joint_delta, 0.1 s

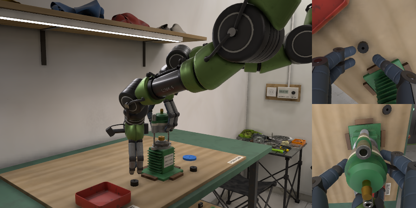R joints -25 25 66 -19 -54 -150, 643 5 177, 1 0 -100, -100 -1 -1, 49, tips 0 -32 144, 12 34 146, -12 34 146. L joints -5 24 49 32 -44 128, 640 133 71, 0 0 -100, 77 -64 0, 29, tips 0 24 145, 12 -22 147, -12 -22 147. Torso joints 834. Base. Camera 60 715 366, 64 -76 -12, -76 -65 0

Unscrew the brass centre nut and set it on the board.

R500498521504481492485t500524493i500479495m500479495 Lt500500500i500500500m500500500 B500500500
